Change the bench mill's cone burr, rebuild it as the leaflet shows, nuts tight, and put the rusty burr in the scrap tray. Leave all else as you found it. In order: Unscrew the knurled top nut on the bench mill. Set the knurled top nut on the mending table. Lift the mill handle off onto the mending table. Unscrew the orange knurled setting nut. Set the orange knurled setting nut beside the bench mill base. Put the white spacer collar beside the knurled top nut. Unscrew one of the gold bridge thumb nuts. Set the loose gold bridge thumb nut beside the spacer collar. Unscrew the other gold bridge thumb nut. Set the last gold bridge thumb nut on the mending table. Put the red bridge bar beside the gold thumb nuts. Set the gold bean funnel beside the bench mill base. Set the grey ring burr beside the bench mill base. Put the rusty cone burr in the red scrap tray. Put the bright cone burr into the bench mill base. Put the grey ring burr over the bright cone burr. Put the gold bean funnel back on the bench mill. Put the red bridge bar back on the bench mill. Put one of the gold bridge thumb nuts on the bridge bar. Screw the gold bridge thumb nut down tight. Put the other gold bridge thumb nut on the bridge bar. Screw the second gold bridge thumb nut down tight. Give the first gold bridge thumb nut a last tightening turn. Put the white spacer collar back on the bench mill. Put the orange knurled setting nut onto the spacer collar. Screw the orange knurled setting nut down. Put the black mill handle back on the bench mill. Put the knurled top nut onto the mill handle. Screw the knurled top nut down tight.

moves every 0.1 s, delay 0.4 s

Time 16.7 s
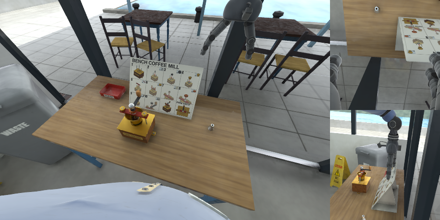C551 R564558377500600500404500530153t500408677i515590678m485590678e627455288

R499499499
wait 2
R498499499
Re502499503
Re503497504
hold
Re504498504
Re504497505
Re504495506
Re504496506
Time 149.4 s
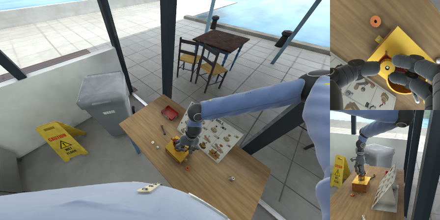C551 R535698328500600500401500513015t500481658i515520660m485517659e633570333

R499499499501449500500t500504498m500496499
R498499499501449500500i500494498
R499499498500449500500t500505498i500492497m500497499e499490502
R500498498500448500500i500490496
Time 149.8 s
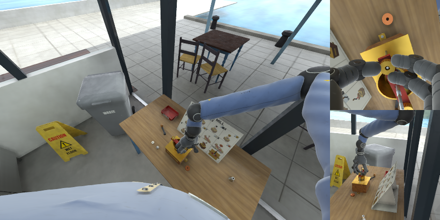C551 R535698328500600500408500460013t500482657i515519660m485516659e632568334

R501498497501448500500t500505498e500487502
R502499497501448500500i500489496m500502501
R502499497500448500500t500506498
R503498498500458500500m500503502e501490500
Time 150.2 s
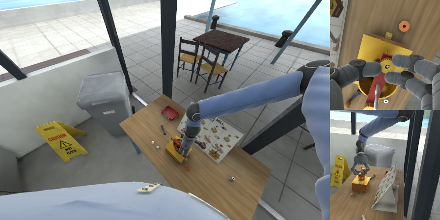C551 R534698329500600500458500409010t500483657i515520660m485510658e630564336

R503496499500477500500m500502501
R504496500
R504497500t500507497i500489495m500502502
hold
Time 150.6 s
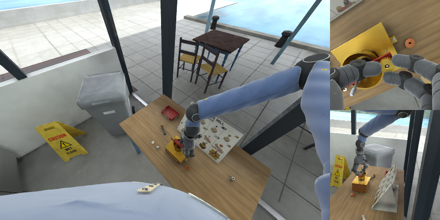C551 R534698328500600500530500405008t500483657i515520661m485507656e627559339

hold
hold
R503500500500520500500
R503502500500541500500t500507497i500489494m500501502e510511493
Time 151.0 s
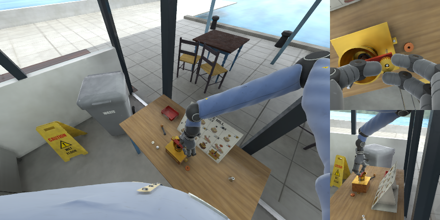C551 R534697328500600500541500409007t500483658i515519663m485506656e626557339

R504503499500551500500
R503504499499551499500
R503504498499536499500e505511496
Re503505498
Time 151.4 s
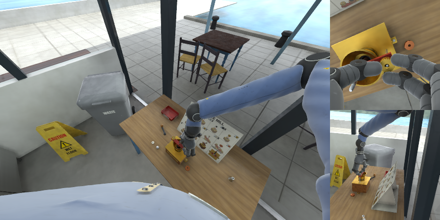C551 R534697329500600500523500403007t500484658i515519663m485507656e627558339

R502504498
R502504498499501500500
hold
R502504498500499500500
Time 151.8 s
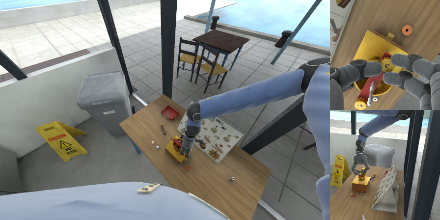C551 R534697329500600501466500406007t500484657i515519663m485508656e629561337

R502504498500484499500
R501504498500465499500
R501504498500454499500e497493503
R501504498500451500500e496492502
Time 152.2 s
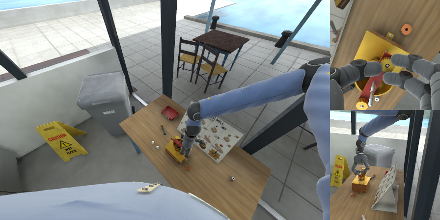C551 R534697329499600500465500406007t500484657i515519663m485508656e630561337

R502502498500459499500e498492503
R502500499500478499500
R503498499
hold
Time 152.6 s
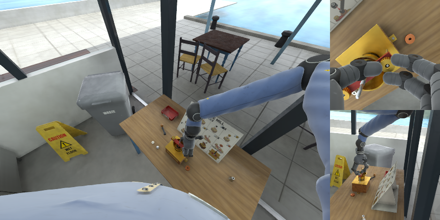C551 R534697329500600500514500401007t500484657i515519663m485508656e628560338

hold
R499499499500500500500
hold
hold
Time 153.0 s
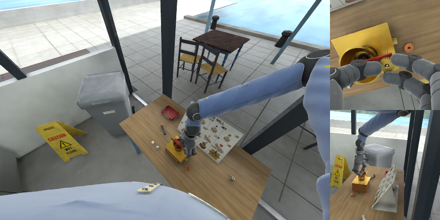C551 R534696328500600500541500409006t500484658i515518663m485507656e626556339

hold
R498499499
hold
R499499499500500500500
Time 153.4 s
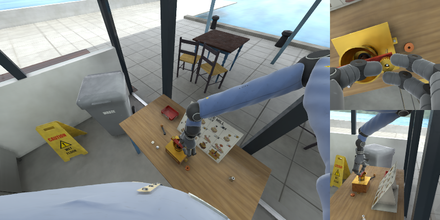C551 R533696328499600500542500409006t500484658i515518663m485507657e626556339

Rt500507496i500490495m500499500
hold
hold
hold
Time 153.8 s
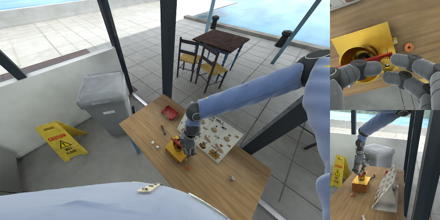C551 R533696328500600500542500409006t500484658i515518663m485507657e626556339

hold
hold
R501499500500501499500t500505498i500494497
R503500500t500501500i500499500m500500499
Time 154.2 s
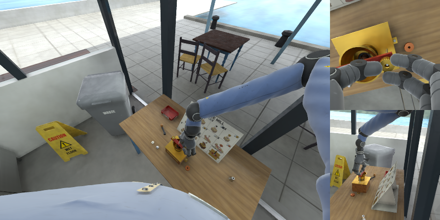C551 R533696328499600500542500409006t500484658i515518663m485507657e626556339

R503500500500502499500t500499500i500501500m500501500
R503500499500505500500t500497500i500503500m500503501
R503500500500522500500t500496500i500504499m500505501
R503501500500540500500t500493500i500505498m500512502e508508494
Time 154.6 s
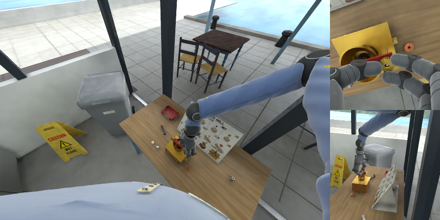C551 R533696328500600500541500409006t500484659i515518663m485507657e626556339

R502502500499549499500t500493500m500517504
R502501499499550499500t500497500i500501498m500519506
R503501498499550500500i500499499m500519507
R501500499500550500500m500507502e510511493
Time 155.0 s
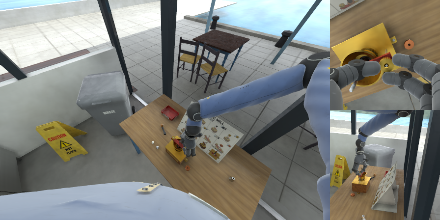C551 R534696328500600500521500402012t500480658i515521663m485507655e628557338

R500501498500549500500i500499499m500498500
R497500499500548500500m500495499e505510495
R497500499500549500500m500495499
R498500499499549499500e506509496
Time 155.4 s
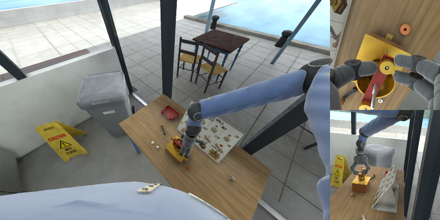C551 R535697328500600500451499413027t500476658i515523661m485527661e630562336

R500501498499549500500
R500500499500544500500
R499499498500527500500
R498499499
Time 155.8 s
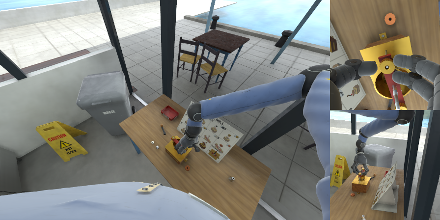C551 R535697328500600500406500467024t500476658i515522660m485523660e632566334

R498499500500501499500e500497501
Re499497501
R499499499500500500500
hold
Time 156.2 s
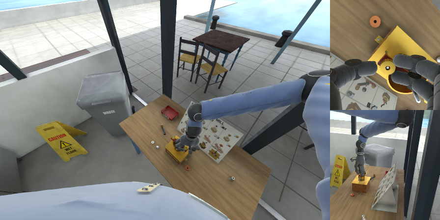C551 R535697328500600500401500517024t500476658i515522660m485522660e634570333

hold
Rt500504500i500495500m500495500
R498499500500499500500
R498499500500498500500t500504500i500499500m500495500
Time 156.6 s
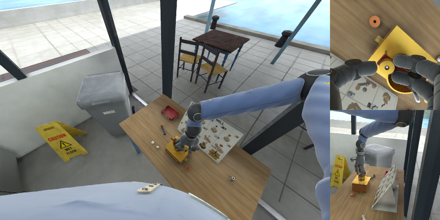C551 R535698328500600500401500517024t500476658i515522660m485522660e633570333

Rt500503500i500501500m500495500
R499499499500499499500t500498500m500495500
R499499499500498500500t500498500m500495500
R499499499500498500500m500494500
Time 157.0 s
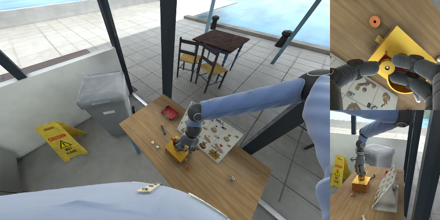C551 R535698328500600500401500516017t500479659i515520660m485518660e633570333

R500499499500495500500
R499499499501480500500m500494499
R499499499501462500500t500501500i500499500m500496499e499493501
R499499499500452500500t500504499i500497499m500497498
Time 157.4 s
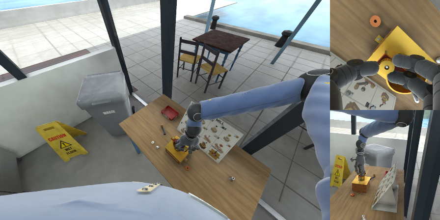C551 R535698328500600500401500513017t500478659i515521660m485515661e633570333

R499499498500450500500t500506497i500495498m500496497e499490502
R500499497501449500500t500507496i500493497m500495496
R500499496501448500500e497488503
R500498496501448500500t500505499i500491497m500496498
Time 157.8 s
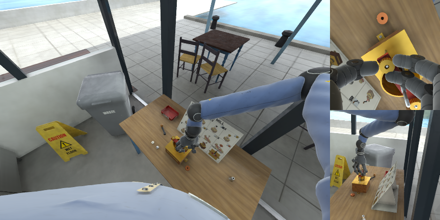C551 R535698329500600500403500477015t500479659i515521661m485511661e632568334

R501498497501448500500t500505499
R501498497500448500500i500490496m500499500
R502499496500448500500t500506498m500499500e497488502
R503499497501448500500i500490496
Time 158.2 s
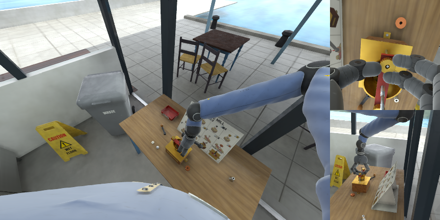C551 R534697329500600500443500418009t500483657i515521660m485507658e630564336

R504498498501457500500
R503497499500477500500
R503496498t500507496i500491496m500504504
R503496498500498500500
